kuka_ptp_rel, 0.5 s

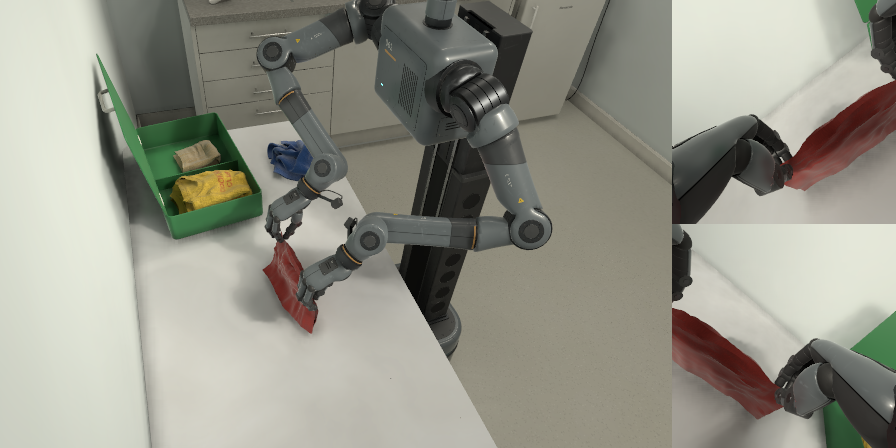R joints 68 26 -108 108 16 -80 122, 450 66 121, 10 0 -100, 100 1 10, 0, tips 17 42 122, 24 58 124, 6 59 124, -13 54 121. L joints -21 41 -21 123 2 -50 40, 445 278 119, 10 0 -99, -99 -1 -10, 0, tips 17 -42 121, 25 -59 123, 6 -59 123, -13 -56 121. Torso joints 748. Base. Camera 724 977 1106, -30 -65 -70, -93 38 5

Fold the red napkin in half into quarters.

R: PTP_REL {A1 2.19, A2 1.09, A3 1.35, A4 -2.72, A5 -2.13, A6 1.35, A7 -1.27}
L: PTP_REL {A1 5.52, A2 -1.54, A3 0.74, A4 -2.70, A5 -0.91, A6 1.33, A7 -0.06}
